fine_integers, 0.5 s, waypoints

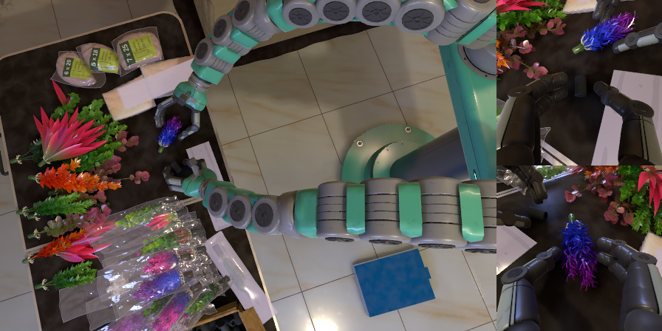R 916 -135 21, 62 58 -53, 76 -62 21, 50, tips 0 -35 145, 12 33 147, -12 33 146. L 906 -16 24, 58 -53 -61, -80 -50 -33, 36, tips 0 29 145, 12 -24 146, -12 -24 146. Camera 736 204 1028, -2 -20 -98, -99 11 0
91630,-13469,2085,-22392,-12228,-13703,5026,0,-3454,14541,1151,3304,14690,-1151,3260,14639,90606,-1604,2422,22568,-14878,13074,3633,0,2942,14500,1151,-2429,14618,-1152,-2372,14639

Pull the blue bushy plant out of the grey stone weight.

90023,-14389,4616,-22400,-12262,-13706,6903,0,-4434,14552,1151,4208,14673,-1152,4213,14645,88892,-820,4885,22575,-14919,13058,6064,0,4198,14532,1152,-3779,14626,-1152,-3710,14648
